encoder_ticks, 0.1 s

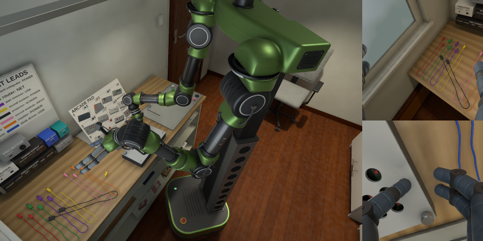R joints 24 1 78 23 -109 37, 402 -322 88, 5 -3 -100, 51 -86 5, 28, tips 0 -23 146, 12 22 146, -12 22 147. L joints 0 8 133 34 -98 69, 597 165 522, 85 5 -53, -16 -93 -34, 126, tips 0 75 145, 12 -75 147, -12 -74 146. Torso joints 825. Base. Camera 421 667 1184, -22 -66 -72, -97 24 7
2322,2063,2941,2306,807,2466,28,0,-23,146,12,22,146,-12,22,147,2048,2142,3559,2439,935,2830,126,0,75,145,12,-75,147,-12,-74,146,825,0,0,2048

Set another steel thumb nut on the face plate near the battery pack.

2408,2026,2991,2081,766,2105,28,0,-23,146,12,21,147,-12,22,147,2047,2142,3560,2438,935,2831,126,0,75,145,12,-74,147,-12,-74,146,825,0,0,2048
